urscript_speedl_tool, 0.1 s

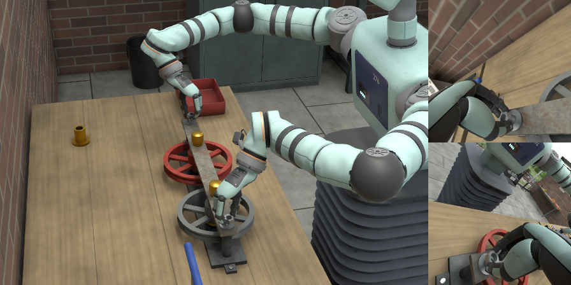R -62 848 1487, 0 100 0, 77 0 -64, 14, tips 13 26 105, 18 54 105, 3 52 105. L 32 848 1051, 0 100 0, 70 0 71, 12, tips 12 -26 104, 18 -50 105, 4 -52 105. Base. Camera 970, 0 53 85, 100 0 0

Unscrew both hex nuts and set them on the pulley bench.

speedl(in_tool([-0.002, 0.000, -0.044, 0.00, 0.01, 0.29]), a=5) # right
rq_move(255) # right
set_thumb([0.000, 0.000, 0.000]) # right
set_index([0.000, 0.000, 0.000]) # right
set_middle([0.000, 0.000, 0.000]) # right
speedl(in_tool([-0.002, -0.003, -0.038, 0.00, 0.00, 0.00]), a=5) # left
rq_move(255) # left
set_thumb([0.000, 0.015, 0.005]) # left
set_index([0.000, -0.010, 0.000]) # left
set_middle([0.000, 0.000, 0.000]) # left
set_base([0.000, 0.000, 0.00])
